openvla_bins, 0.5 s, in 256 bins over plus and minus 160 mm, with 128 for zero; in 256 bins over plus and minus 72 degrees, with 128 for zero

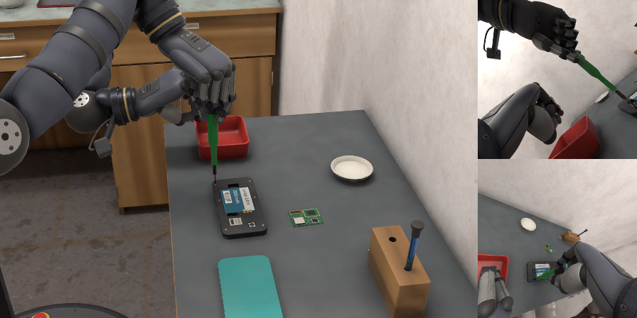R -41 -67 946, 3 88 48, 91 18 -38, 2, tips 16 35 124, 16 59 125, 6 45 63, -10 43 56, -22 42 50. L -38 -83 1072, 85 30 43, -50 68 53, 0, tips 21 -44 80, 18 -48 125, 6 -43 74, -10 -40 67, -22 -39 60. Base. Camera 1489, -1 -83 -56

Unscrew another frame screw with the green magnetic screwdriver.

128 128 128 128 113 118 0 128 128 128 128 128 128 128 128 128 128 128 128 128 128 128 128 128 128 128 128 128 0 128 128 128 128 128 128 128 128 128 128 128 128 128 128 128 128 128 128
